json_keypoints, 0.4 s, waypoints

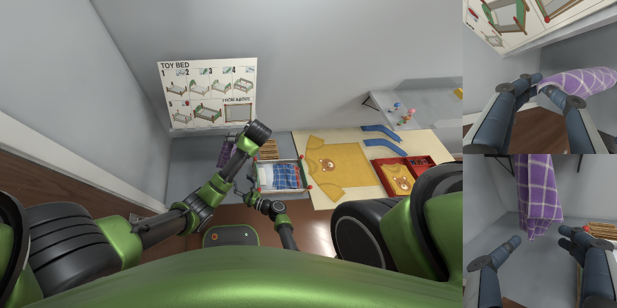R 386 -79 217, 90 33 -28, 34 -94 1, 59, tips 0 -39 146, 12 37 147, -12 37 147. L 524 -17 406, 45 65 -61, 1 -69 -73, 0, tips 0 5 146, 12 -4 147, -12 -5 147. Base. Camera 97 -5 1063, 47 -3 -88, -6 -100 0
{"right": {"points": [278.1, -118.3, 250.8, 372.6, -41.7, 216.6, 399.8, -115.9, 217.1], "thumb": [0.0, -39.0, 145.5], "index": [11.5, 37.1, 146.6], "middle": [-11.5, 37.1, 146.5]}, "left": {"points": [470.0, -95.5, 479.5, 524.1, -24.1, 398.9, 524.0, -10.4, 413.5], "thumb": [0.0, 4.7, 145.8], "index": [11.5, -4.3, 147.5], "middle": [-11.5, -5.1, 146.7]}, "base": [0.0, 0.0, 0.000]}

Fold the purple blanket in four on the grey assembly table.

{"right": {"points": [278.9, -118.7, 250.4, 373.4, -42.3, 216.2, 400.5, -116.1, 216.6], "thumb": [0.0, -39.4, 145.2], "index": [11.5, 37.4, 146.6], "middle": [-11.5, 36.9, 146.5]}, "left": {"points": [470.2, -95.7, 478.9, 524.5, -24.4, 398.4, 524.4, -10.7, 413.0], "thumb": [0.0, -13.3, 136.7], "index": [11.5, 11.1, 139.7], "middle": [-11.5, 7.8, 140.6]}, "base": [0.0, -0.4, 0.000]}
